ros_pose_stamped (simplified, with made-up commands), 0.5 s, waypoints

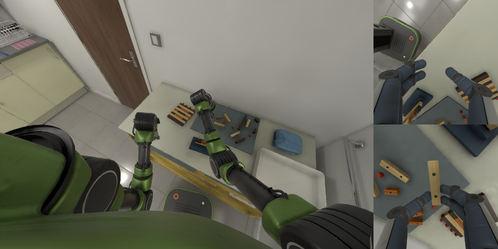R 620 -8 104, 1 0 -100, -56 83 0, 11, tips 0 -14 145, 12 14 147, -12 14 147. L 414 268 155, 0 0 -100, 92 39 0, 35, tips 0 27 146, 12 -25 147, -12 -26 147. Base. Camera 103 16 800, 53 11 -84, 21 -98 0
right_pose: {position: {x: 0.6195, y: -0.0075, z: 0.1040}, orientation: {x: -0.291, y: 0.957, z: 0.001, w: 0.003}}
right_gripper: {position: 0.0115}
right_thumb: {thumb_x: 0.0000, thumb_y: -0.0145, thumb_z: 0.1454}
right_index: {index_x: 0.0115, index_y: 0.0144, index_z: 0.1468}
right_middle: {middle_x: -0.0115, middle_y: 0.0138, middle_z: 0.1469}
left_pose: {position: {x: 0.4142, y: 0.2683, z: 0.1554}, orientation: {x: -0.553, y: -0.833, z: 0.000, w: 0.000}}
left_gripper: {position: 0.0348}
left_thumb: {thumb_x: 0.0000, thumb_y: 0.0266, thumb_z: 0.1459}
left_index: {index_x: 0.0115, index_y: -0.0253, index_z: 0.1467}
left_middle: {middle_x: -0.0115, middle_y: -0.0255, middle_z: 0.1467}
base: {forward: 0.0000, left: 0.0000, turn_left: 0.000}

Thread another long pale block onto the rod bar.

right_pose: {position: {x: 0.5252, y: 0.0029, z: 0.2040}, orientation: {x: -0.545, y: 0.839, z: 0.002, w: 0.000}}
right_gripper: {position: 0.0000}
right_thumb: {thumb_x: 0.0000, thumb_y: -0.0103, thumb_z: 0.1442}
right_index: {index_x: 0.0115, index_y: 0.0113, index_z: 0.1452}
right_middle: {middle_x: -0.0115, middle_y: 0.0098, middle_z: 0.1454}
left_pose: {position: {x: 0.4146, y: 0.2682, z: 0.1561}, orientation: {x: -0.553, y: -0.833, z: -0.001, w: 0.000}}
left_gripper: {position: 0.0354}
left_thumb: {thumb_x: 0.0000, thumb_y: 0.0273, thumb_z: 0.1459}
left_index: {index_x: 0.0115, index_y: -0.0250, index_z: 0.1466}
left_middle: {middle_x: -0.0115, middle_y: -0.0256, middle_z: 0.1467}
base: {forward: -0.0001, left: 0.0000, turn_left: -0.001}
